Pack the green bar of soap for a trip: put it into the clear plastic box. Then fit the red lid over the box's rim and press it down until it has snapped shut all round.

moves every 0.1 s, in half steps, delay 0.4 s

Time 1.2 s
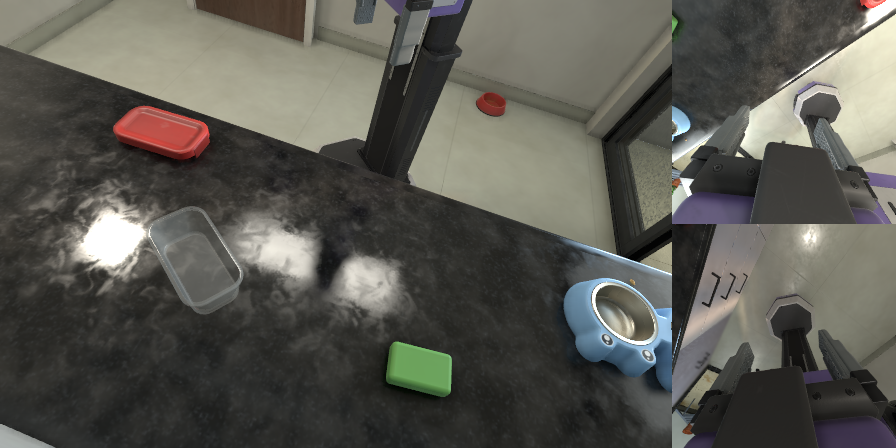C555 R484565475500600500455500589094e466514557 L524570377500600500455500589094e548496455

hold
L501504490499498501500
L507512473497492503500
L514524446493486504500
L519538418490478507500
L523548397487472510500
L526552385486468511500e486520420
R500500500 L529552380483468511500e485526418
L530552378483468511500e486530417
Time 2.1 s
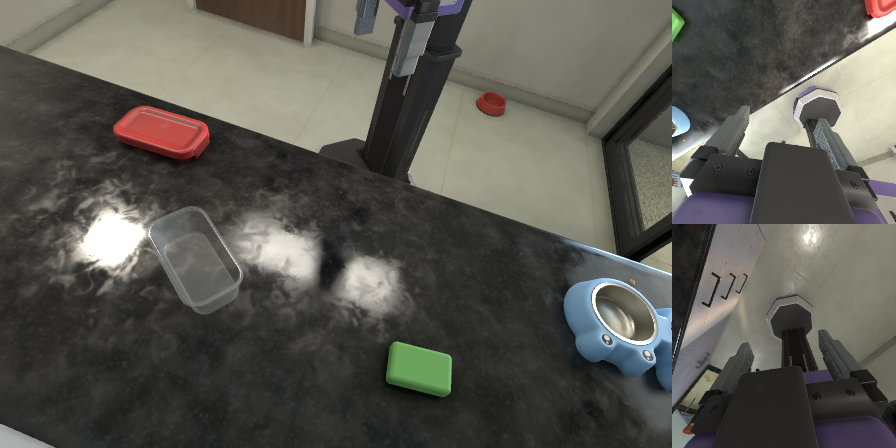C555 R484565475500600500455500589094e466514557 L526573370498600497449502586094e547496450

L530554378483468511500
L529554380483466511500
L530554378482466513500
L530552378480466512500
L531552379480468512500
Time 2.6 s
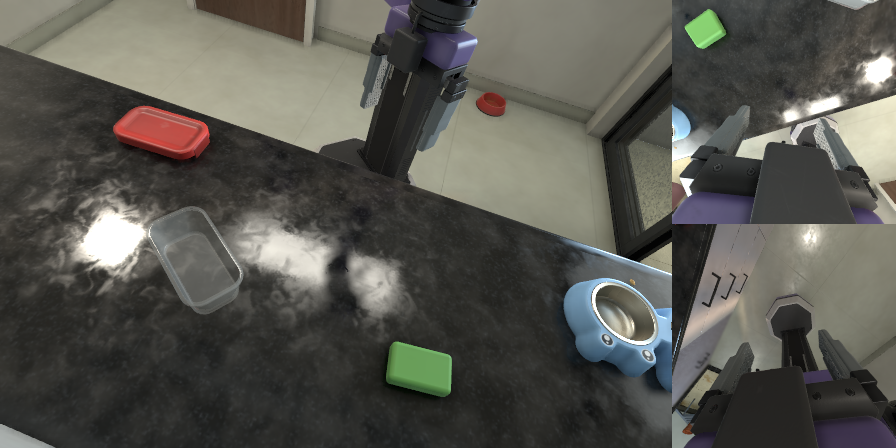C555 R484565475500600500455500589094e466514557 L532585344491599486430504571094e545502430

L531552379482468510500
L530552378483468511500e506572419
L530552378483466511500
L530554378482466513500
L529558382482466513500
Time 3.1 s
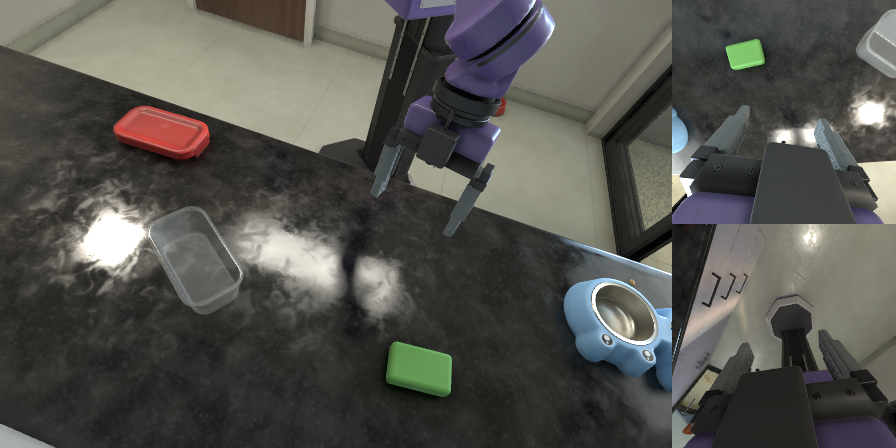C555 R484565475500600500455500589094e466514557 L538596317489595471414505551094e546513411

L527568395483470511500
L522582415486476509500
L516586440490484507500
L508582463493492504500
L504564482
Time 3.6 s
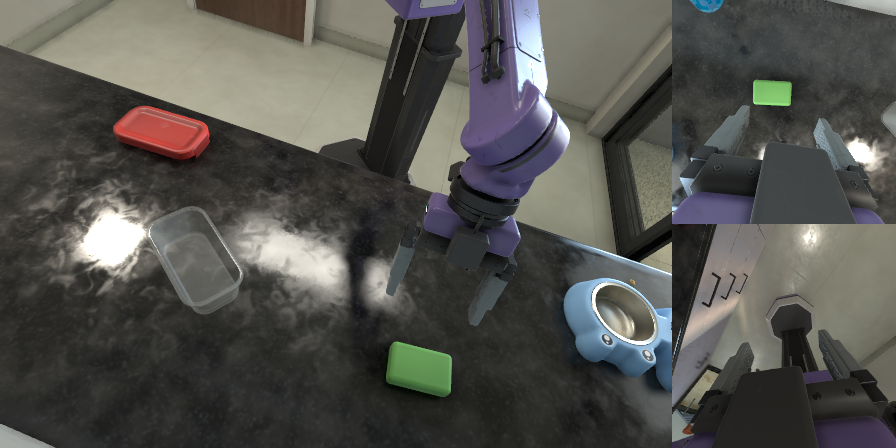C555 R484565475500600500455500589094e466514557 L545609292490590458404502528094e550533394

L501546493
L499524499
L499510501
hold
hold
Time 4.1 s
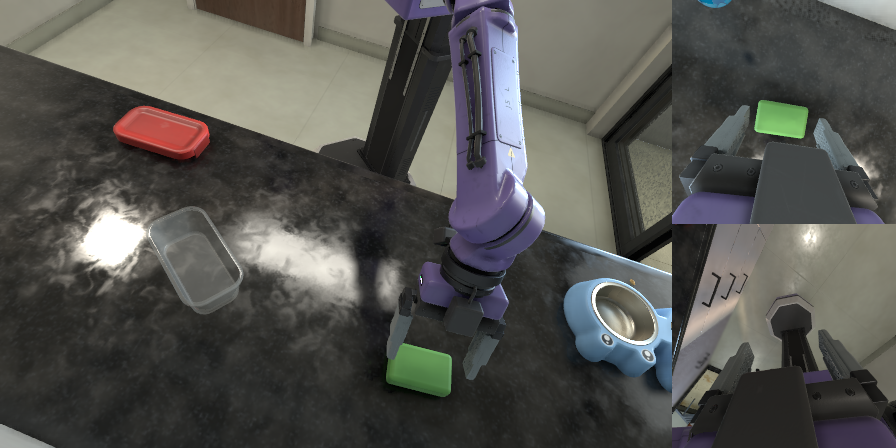C555 R484565475500600500455500589094e466514557 L547626283491588454402500521094e553549388

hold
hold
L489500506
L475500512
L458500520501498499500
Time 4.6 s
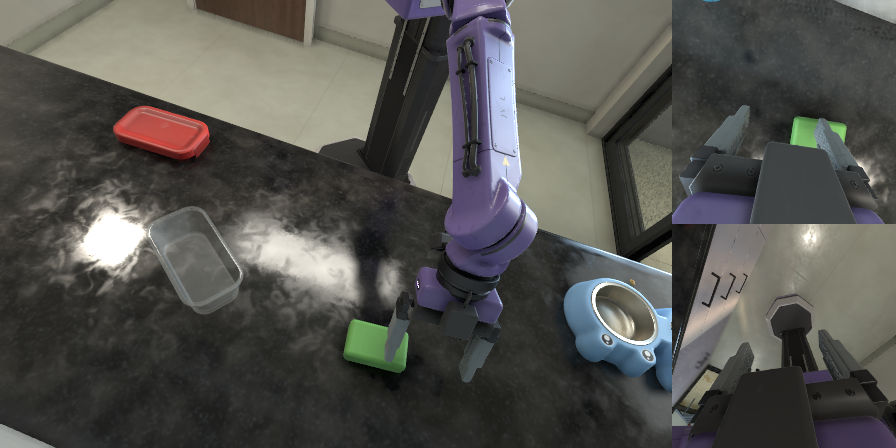C555 R484565475500600500455500589094e466514557 L547627283490588453402500521094e553549388

L448500527503498500500
L445500527e459490519
L454500524
L466500517
L477500512
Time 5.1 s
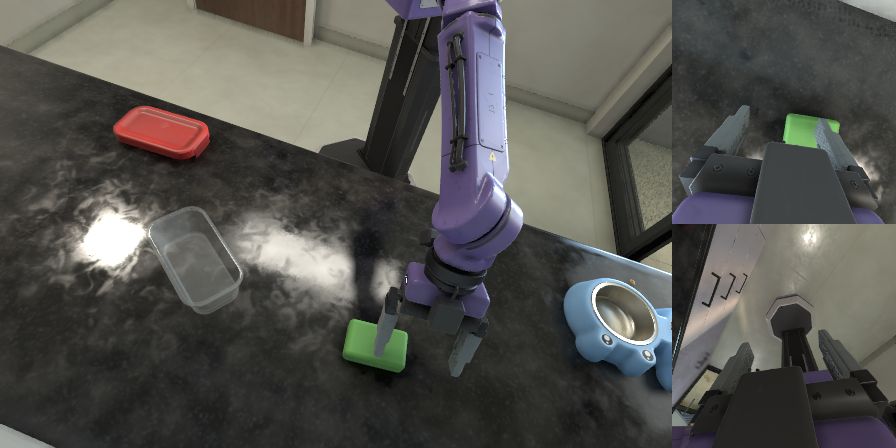C555 R484565475500600500455500589094e466514557 L541627286491588454402500520094e548548390

hold
L494500503501500499500
hold
hold
hold
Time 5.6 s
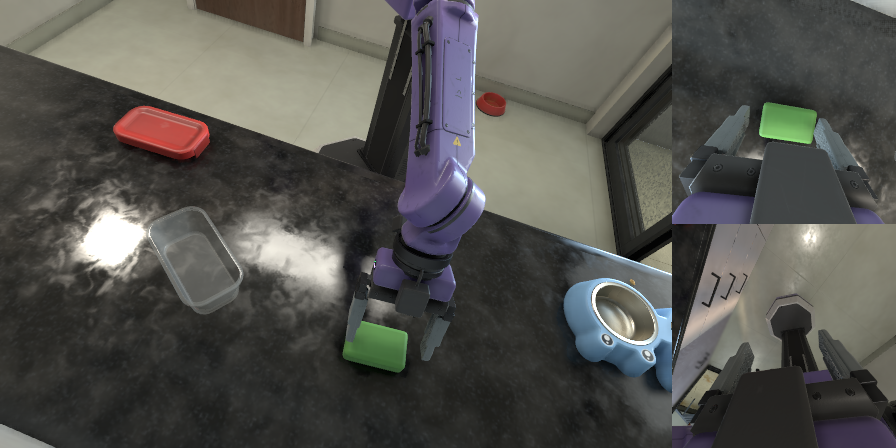C555 R484565475500600500455500589094e466514557 L534627290491588454402500520094e543546392

L494508503
L489516506
L486528506
L490532504
L496528501
L501522501
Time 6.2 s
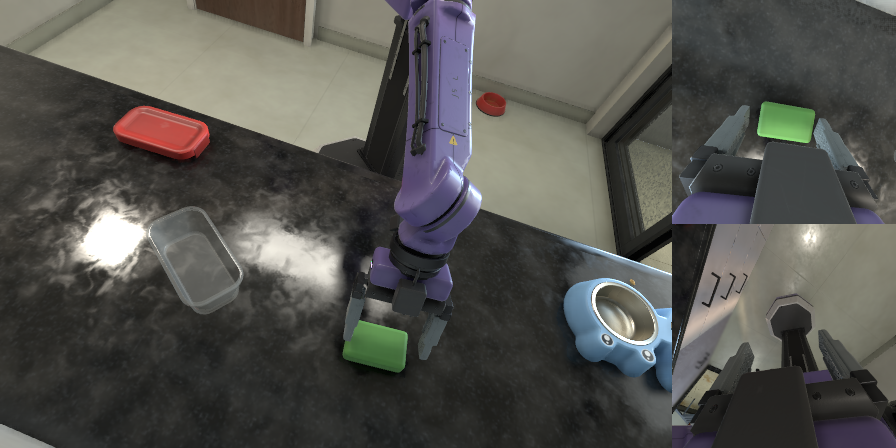C555 R484565475500600500455500589094e466514557 L533628290491589455402500520094e542547392

hold
hold
hold
L499500501500500500460
L500500500500500500460
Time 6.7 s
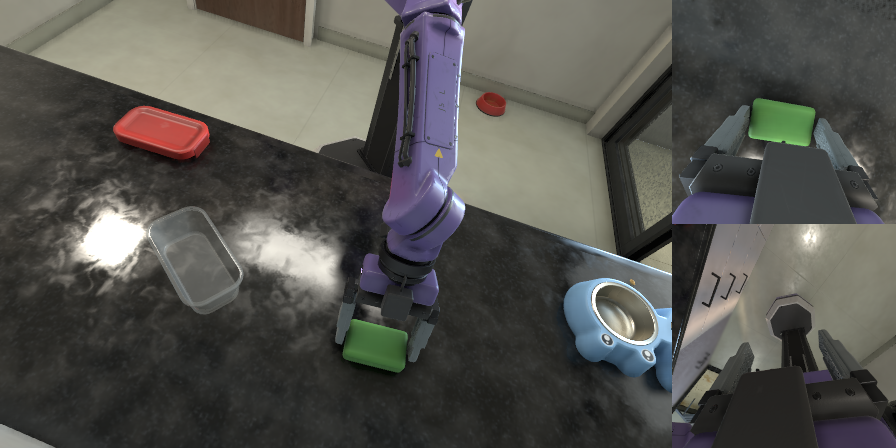C555 R484565475500600500455500589094e466514557 L532634291491589455402501520094e542550392

L500500500500500500490
L500500500500500500490
L500496500500500500490
L500482500
L500460500
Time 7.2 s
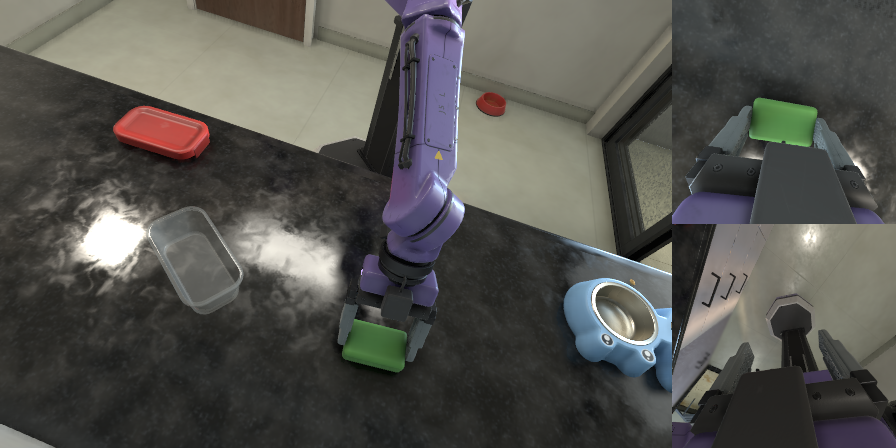C555 R484565475500600500455500589094e466514557 L532634291491589455402500520088e542550392

L497424500
L493396504500502500500
L470386513499508501500
L444396523500516500500
L410428535500526500500e473460533
L389458542500534500500
L376482549500538500500
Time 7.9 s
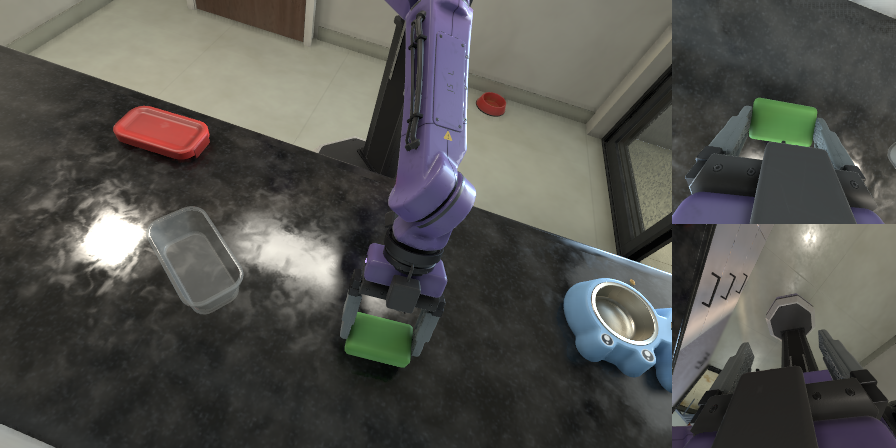C555 R484565475500600500455500589094e466514557 L531621291491589455402500520088e542541395

L373490549500538500500
L373492552500538500500
L373494552499538501500
L373494552499538501500
L375494551500538500500
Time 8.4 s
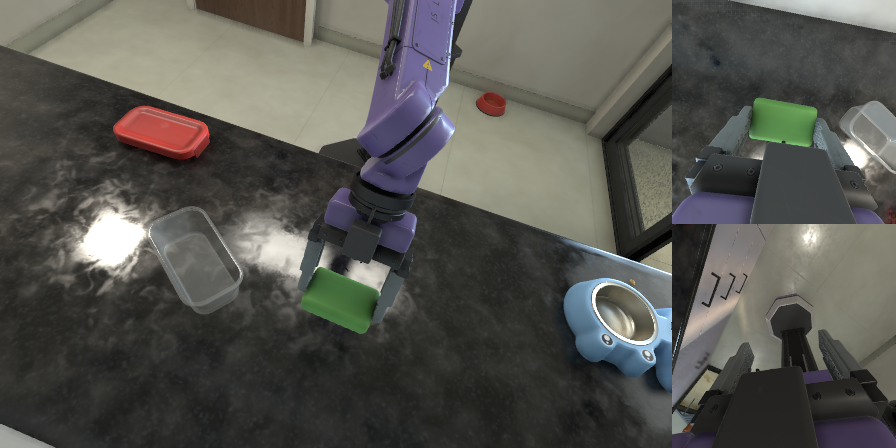C555 R484565475500600500455500589094e466514557 L510609299481589458409500541088e536535401

L377494551500536500500
L384496546500534500500
L401502541499530501500
L423510533499526501500
L452516520
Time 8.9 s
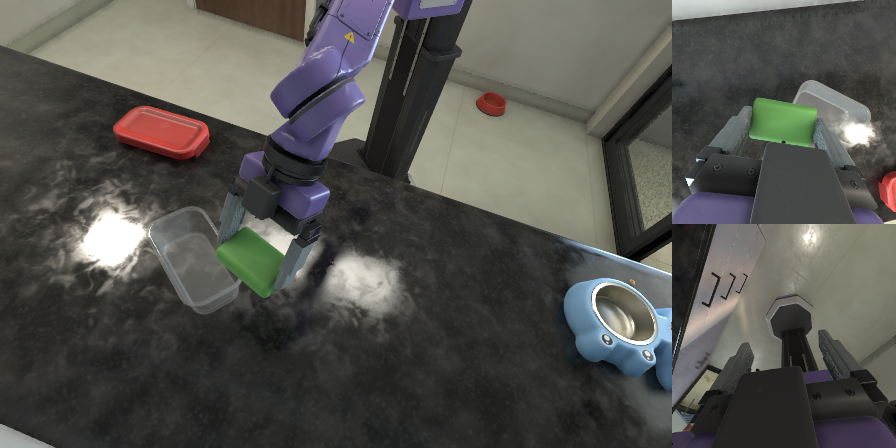C555 R484565475500600500455500589094e466514557 L482608310470589465424501566088e530538404

L476518510
L492512503
hold
hold
L501498501
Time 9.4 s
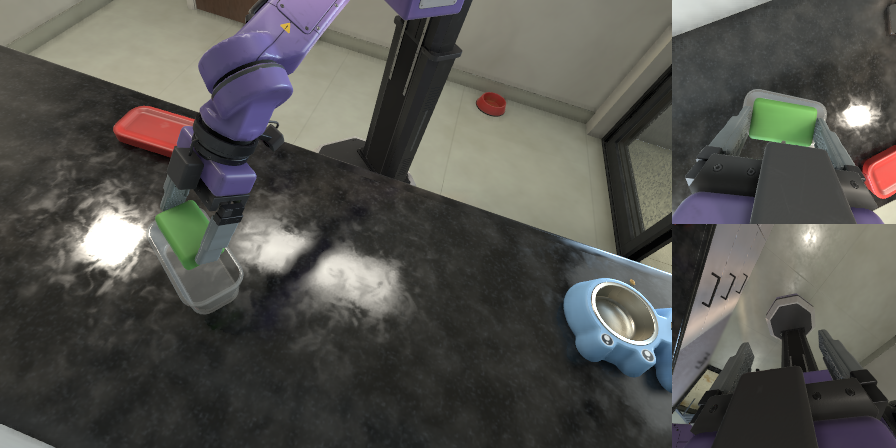C555 R484565475500600500455500589094e466514557 L463610317464588470438501579088e527545404

hold
hold
L500514500
L500532500500502500500
L503554500e493530499
L501564499
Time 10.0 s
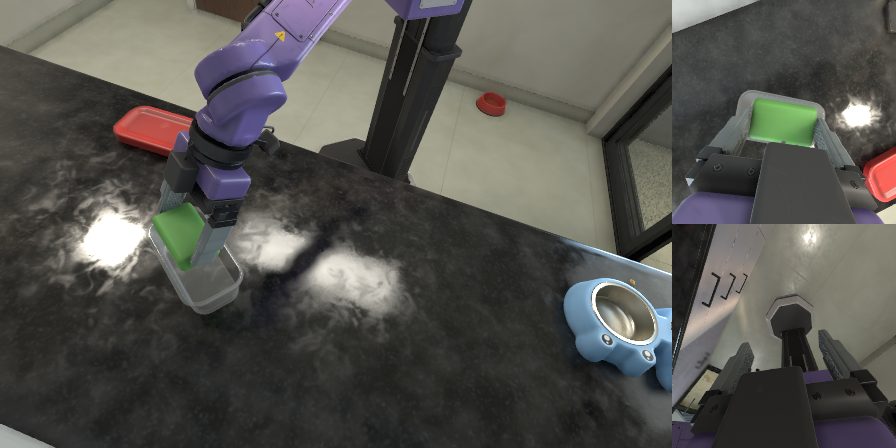C555 R484565475500600500455500589094e466514557 L463612318464588471438501579088e526545404

L500568500499500501500
L500566500
L501554501
L501542501
L501526501
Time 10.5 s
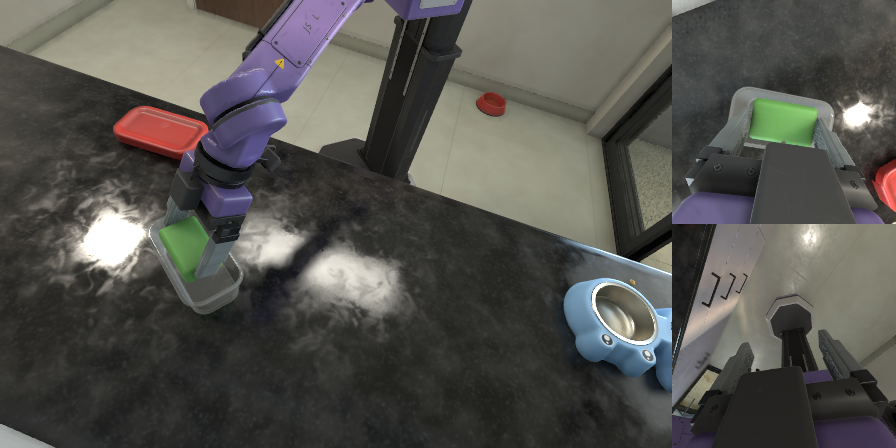C555 R484565475500600500455500589094e466514557 L463623317463588471439501579088e525552403

L500520503
hold
L500504500
L500498500
hold
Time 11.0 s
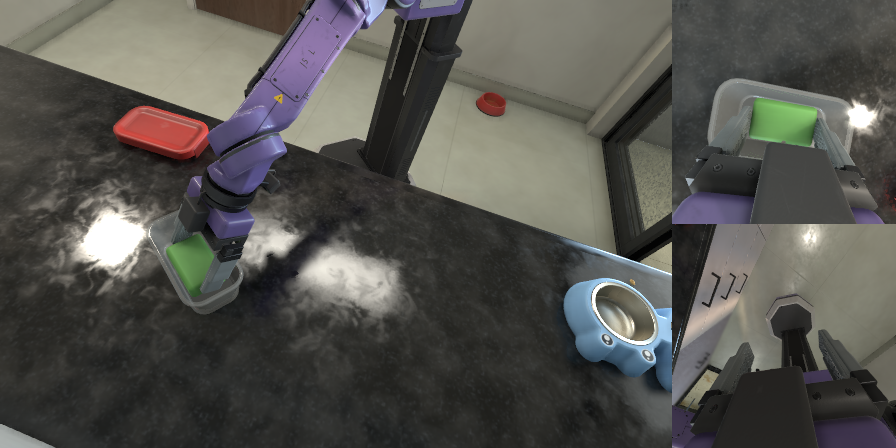C555 R484565475500600500455500589094e466514557 L463632317463588470439501579088e525557402

hold
hold
hold
hold
hold
hold
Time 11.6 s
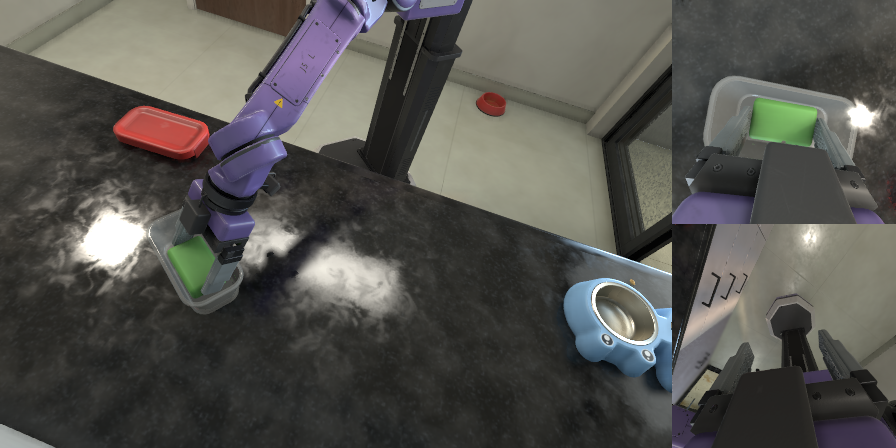C555 R484565475500600500455500589094e466514557 L463633318463588470439501579088e525558402

L504496507500508500500
L510496513500516500500
L517496522500530500500
L522498529500540500500
L524498535500546500500
L524498535500546500500
L519500527
L513502515
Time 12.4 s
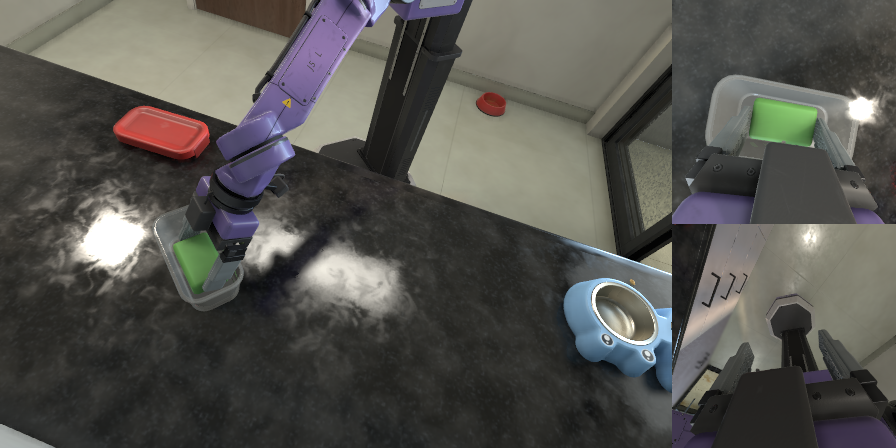C555 R484565475500600500455500589094e466514557 L465633321459588476451501587088e527553401

L504502504501496499500
L501502501500492500500
L500500500500492500500
L500500500
hold
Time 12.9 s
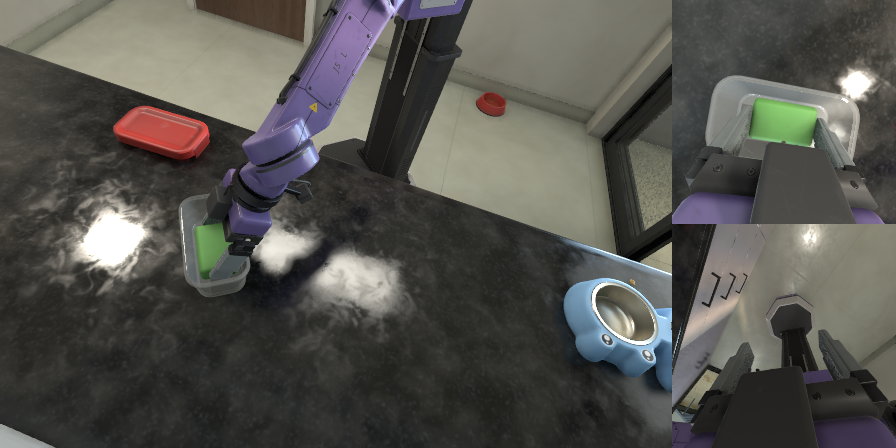C555 R484565475500600500455500589094e466514557 L469633325455588485470501595088e531547400

hold
L499500499500500500510
L499500499500500500504
L500498500
L500484500
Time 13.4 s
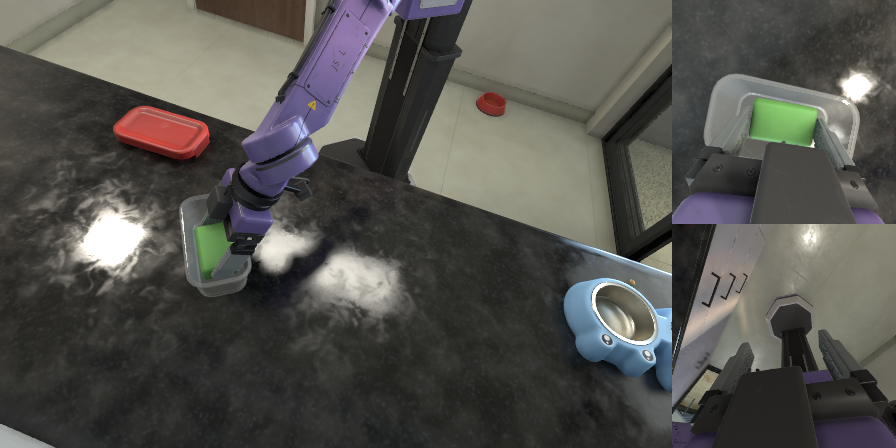C555 R484565475500600500455500589094e466514557 L469633326456588484466501594088e530547400

L500462500
L500436500
L500418503
L494410509500502500500e502448524
L485414521500506497500
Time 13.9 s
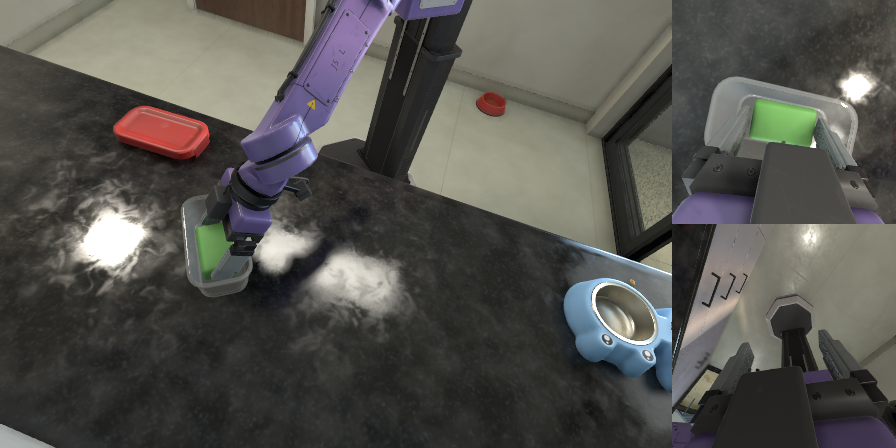C555 R484565475500600500455500589094e466514557 L469631325456588484466501594092e530546400

L462438550500516494500
L441468577501528493485
L426490598500536492500
L422500605501538490484
L420500607501536490500
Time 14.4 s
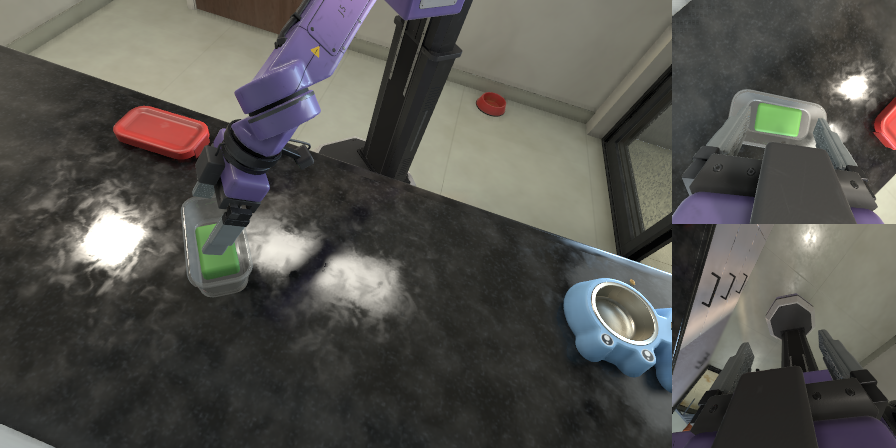C555 R484565475500600500455500589094e466514557 L466613329456589485470501595092e530535405

L423500607501536490485
L423500607501536490500e459514539
L425502605501538490483e459522539
L423502604501538490500
L425506603501536493500
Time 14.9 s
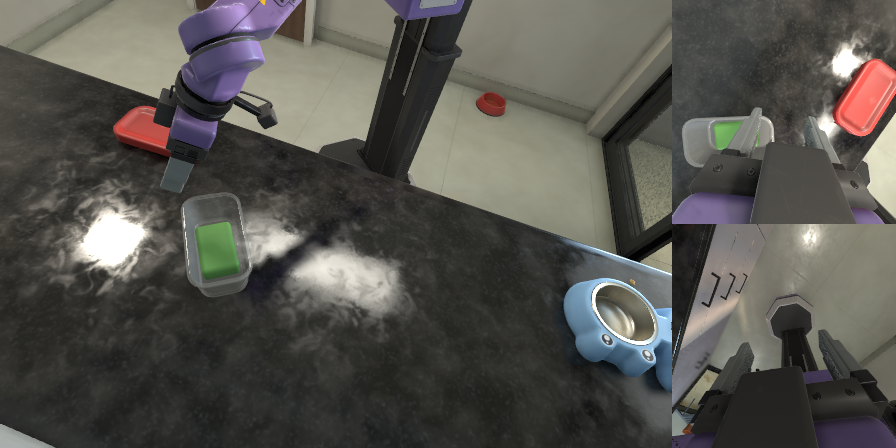C555 R484565475500600500455500589094e466514557 L450612351460592497496502600047e523534413

L432524593501532493500
L444546577501528493500
L465562550
L482566524
L494554506
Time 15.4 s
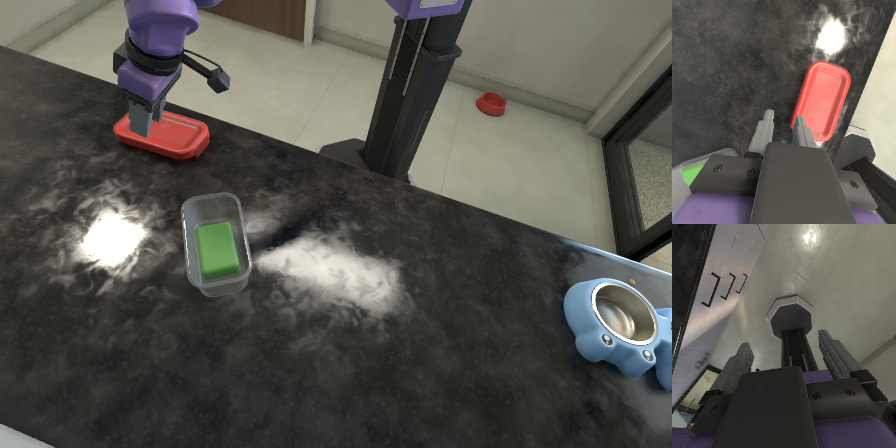C555 R484565475500600500455500589094e466514557 L433613374467594507524501597030e515540420

L499538501
L500516500
hold
L500500500
hold
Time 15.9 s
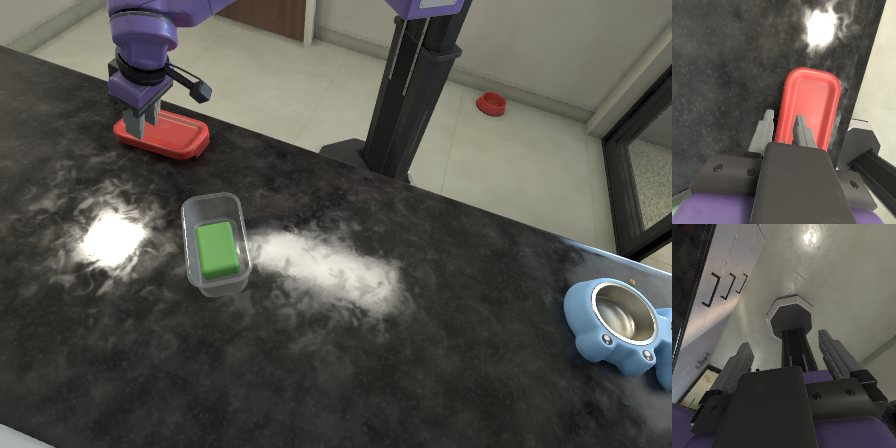C555 R484565475500600500455500589094e466514557 L428625380470595510531500595030e511551421

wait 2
L499510501
L499520501
L499530501500502500500
L500528500
L500524500
L501518501
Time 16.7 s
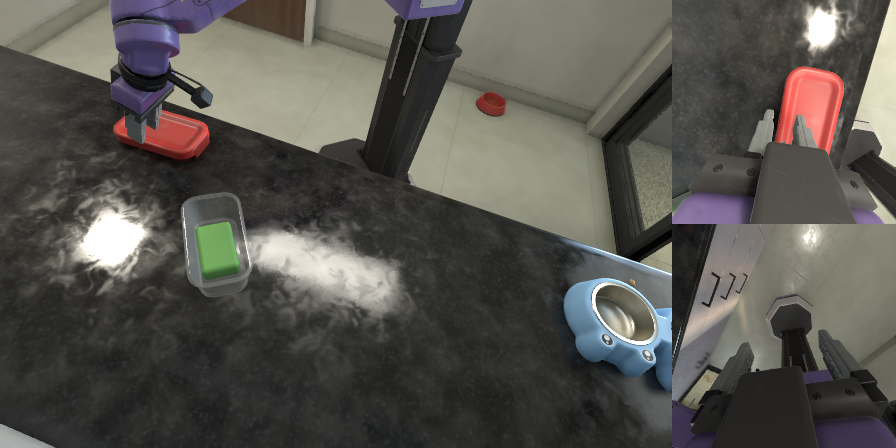C555 R484565475500600500455500589094e466514557 L428628380470595510531500595030e511552421

L501512501
hold
hold
hold
L500504500500500500470
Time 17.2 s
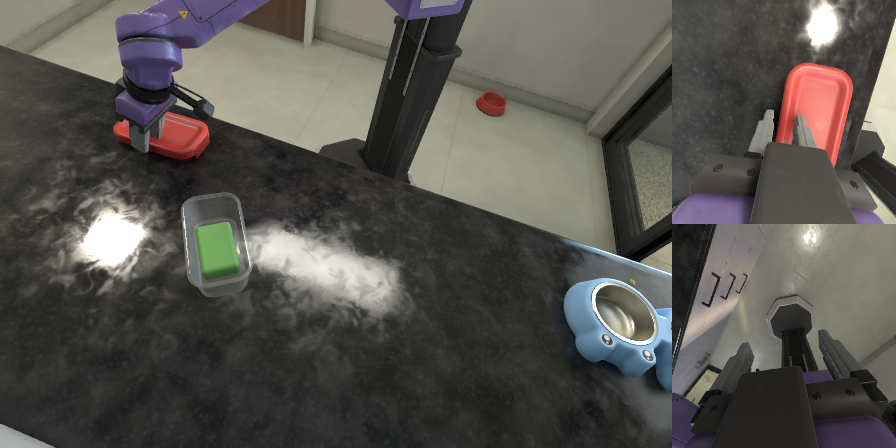C555 R484565475500600500455500589094e466514557 L428632380470595510532500595030e511556420

hold
hold
hold
L500500500
L500486500
L500464500
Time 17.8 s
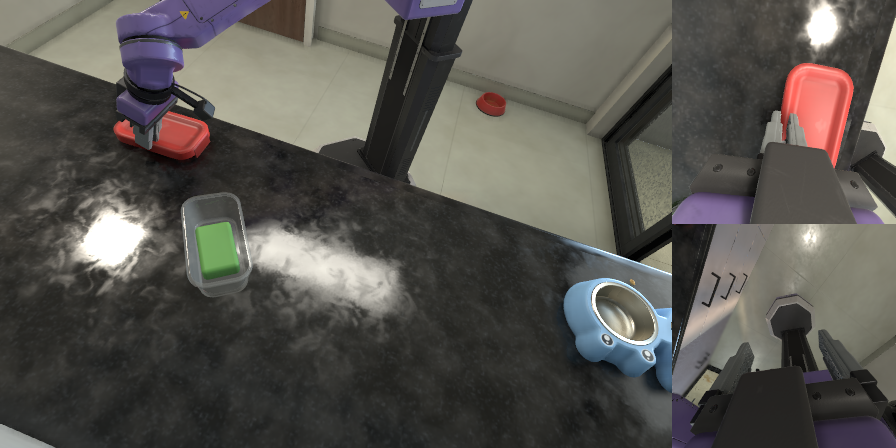C555 R484565475500600500455500589094e466514557 L428632380470595510532500595011e511556420

L500432500
L503408500
L511400491500496500500
L521406481500490500500e514438508
L528430471500472503500
L531454466500452506500
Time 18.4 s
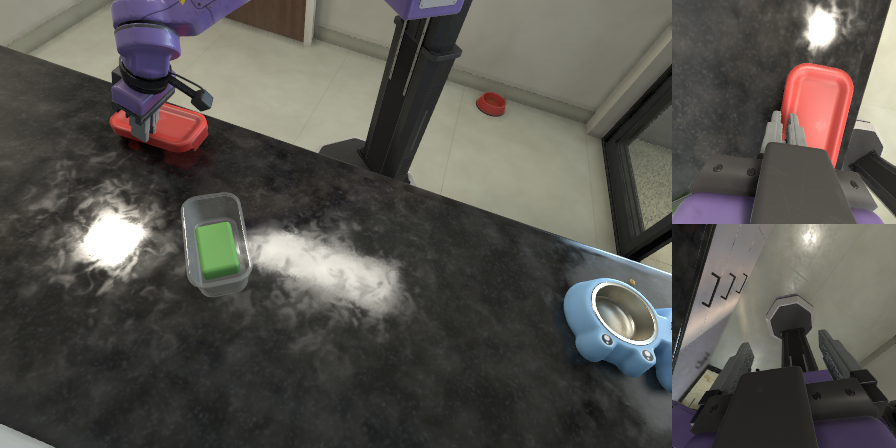C555 R484565475500600500455500589094e466514557 L428623380469595510532500595011e512549421

L539476460500438508500
L545486454499432510500
L552492450497432509500
L553494446497432509500
L556496446499432507500
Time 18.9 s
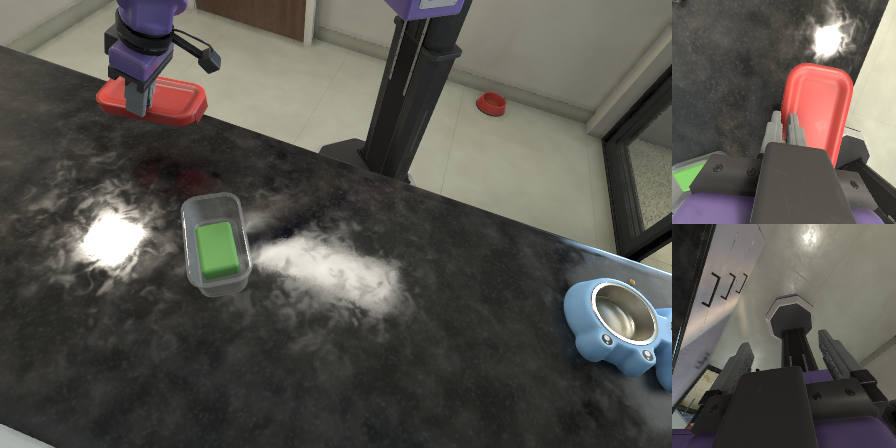C555 R484565475500600500455500589094e466515557 L434609374465594502508501600011e515534424

L557496444499432507500
L557498444499432507500e492490534
L557496444497432509500
L557498447497432509500
L557498447497432509500
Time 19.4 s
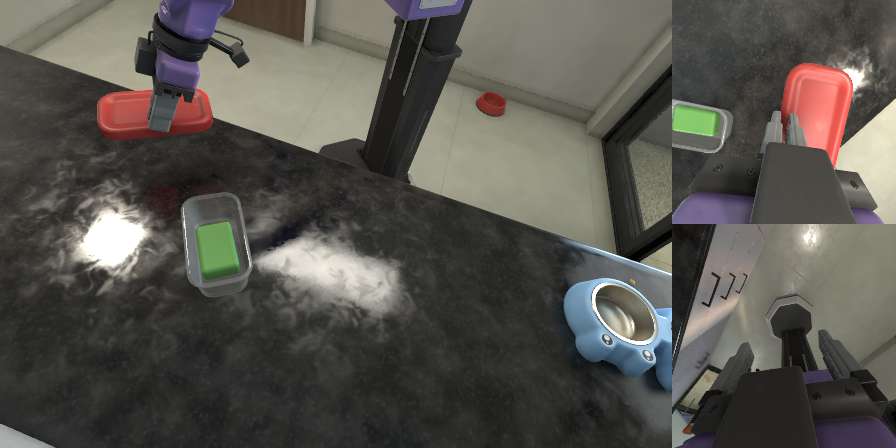C555 R484565475500600500455500589094e466515557 L446607363463591482457501590011e518525431

L560498447497432509500
L560498447499432510500
L560496447499432510500
L562498448497432509500
L560496450497432509500
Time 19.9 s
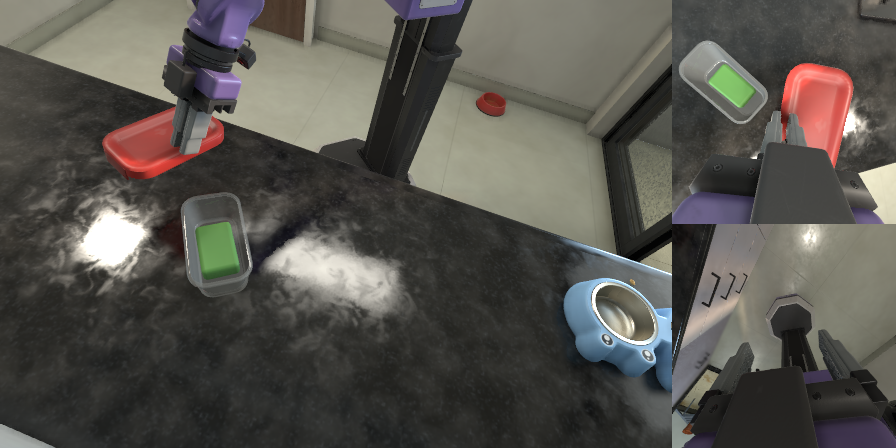C555 R484565475500600500455500589094e466514557 L459607351472588463418497557011e515525437

L560498450497432509500
L556498454497434509500e480542497
L552502458499438507500e482544493
L542510468499448507500
L534516474499462504500
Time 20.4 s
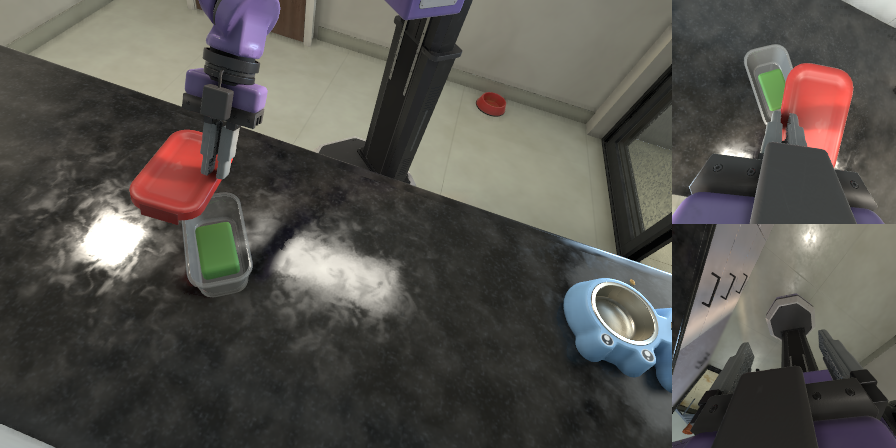C555 R484565475500600500455500589094e466514557 L471606340486587452401492513011e512530438

L521522484500478503500
L513520490499492501500
L506514497
hold
hold
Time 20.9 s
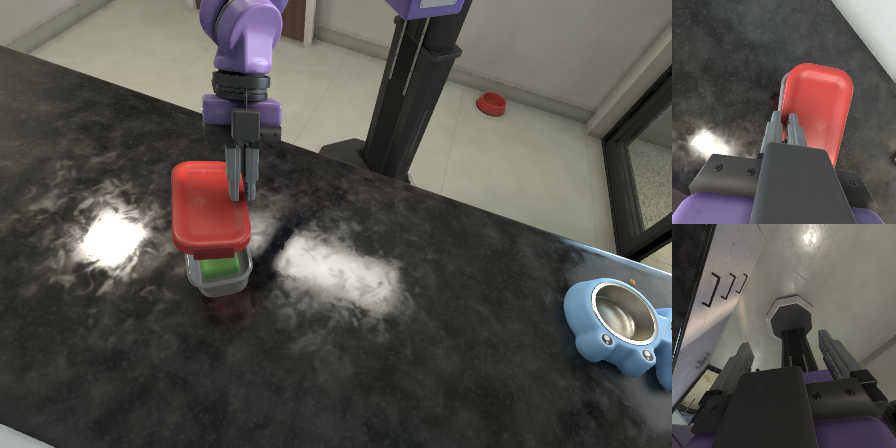C555 R484565475500600500455500589094e466514557 L481609332503586449405487472011e508539436

hold
hold
L500512500500500497500
L500524500500498497500
L500532500
L500528500
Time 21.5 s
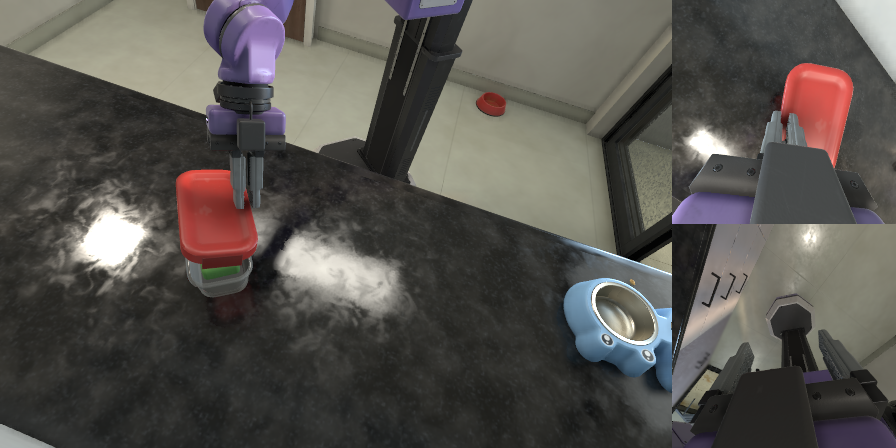C555 R484565475500600500455500589094e466514557 L482610332503586449405486472011e508539435

L500522500500500500500
L500516500
L499510496
L497506492
L496504490503500500500
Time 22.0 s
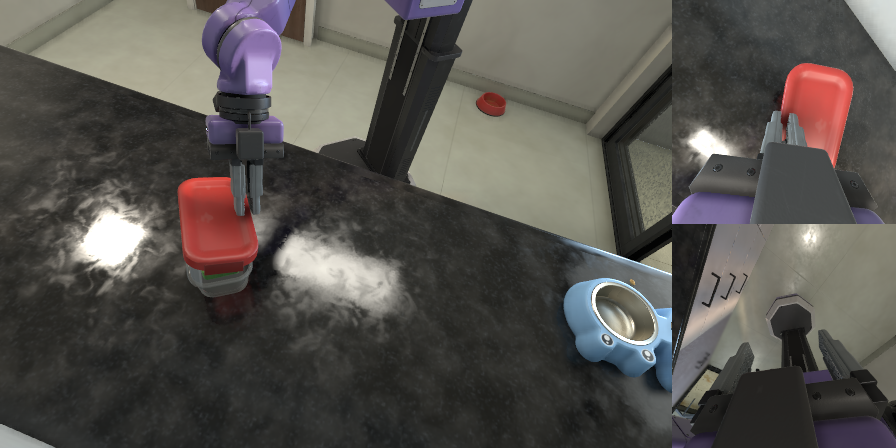C555 R484565475500600500455500589094e466514557 L482615331504586449405487471011e507543435

L496506490507500499500
L496508490511500497500
L496508490514502497500
L496508493514500497500
L496508496513500496500
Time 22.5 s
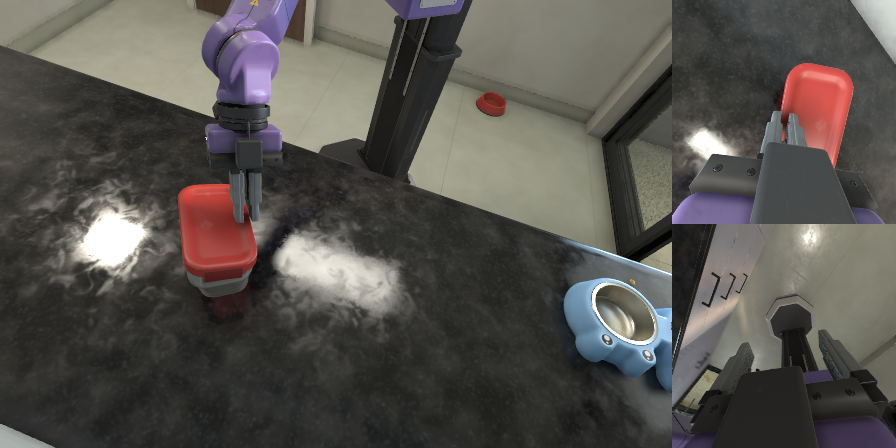C555 R484565475500600500455500589094e466514557 L481618330505586449405488471011e508544432

L494508497511500494500
L494504497511500494500
L494504497508500494500
L497502497507500496500
L497502497504502496500
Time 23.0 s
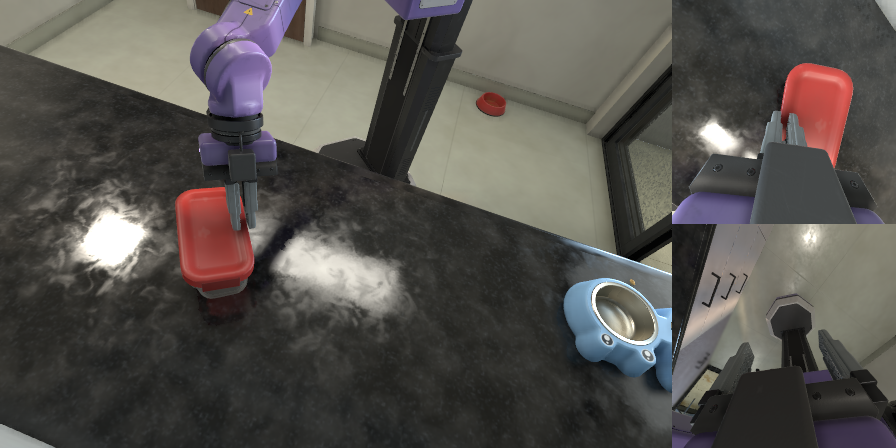C555 R484565475500600500455500589094e466514557 L480620329507591458405494470011e510547424

L497500497503502494500
hold
hold
hold
L499502501501500499500
